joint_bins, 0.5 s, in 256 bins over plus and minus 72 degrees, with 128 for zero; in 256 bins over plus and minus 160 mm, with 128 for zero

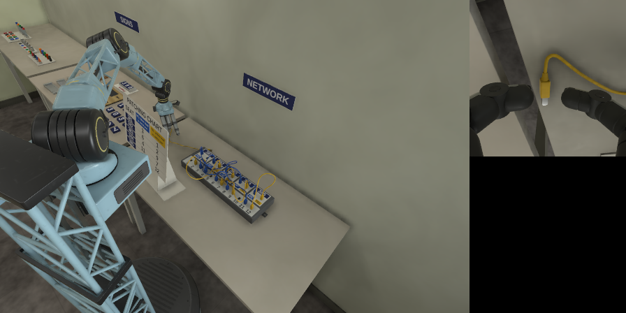R joints -35 82 -23 63 37 42 128, 806 326 45, -1 2 -100, -58 -82 -1, 28, tips 0 -27 158, 30 124 158, 0 24 160, -30 122 159. Torso joints 773. Base. Camera -250 -558 1050, 68 26 -69, 41 -91 6

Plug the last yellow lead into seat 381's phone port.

128 135 128 121 128 128 129 46 128 128 128 128 128 128 128 128 128 128 128 128 128 128 128 128
